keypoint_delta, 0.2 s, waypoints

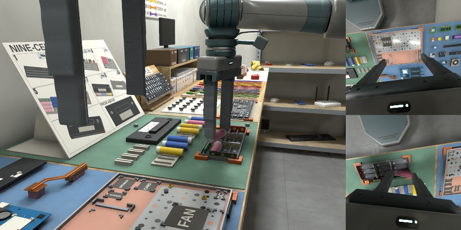R 102 210 657, -1 100 -1, -58 -1 -82, 65. L -68 63 317, 0 100 0, -28 0 -96, 128. Base. Camera 277, 0 26 97, 100 1 0

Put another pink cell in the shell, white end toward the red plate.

R517512505479499505526500499 L500500500500500500500501500 B500500500
